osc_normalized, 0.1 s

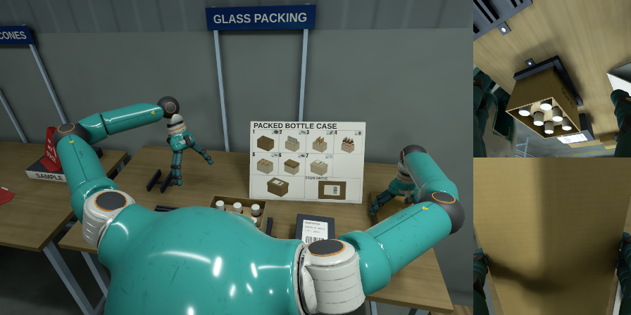R 565 -435 881, 0 1 -100, -17 98 1, 126, tips 0 -75 145, 12 74 146, -12 74 146. L 420 243 1037, -15 -33 -93, 92 -40 -1, 126, tips 0 75 145, 12 -74 146, -12 -74 147. Base. Camera -331 -223 1681, 76 31 -57, 33 -94 -6

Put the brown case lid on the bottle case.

[-0.045, 0.008, 0.103, -0.001, 0.001, 0.020, -0.86, 0.000, 0.000, 0.000, 0.000, 0.000, 0.000, 0.000, 0.000, 0.000, 0.000, 0.000, 0.000, 0.000, 0.000, 0.000, -1.00, 0.000, 0.000, 0.000, 0.000, 0.000, 0.000, 0.000, 0.000, 0.000, 0.000, 0.000, 0.000]
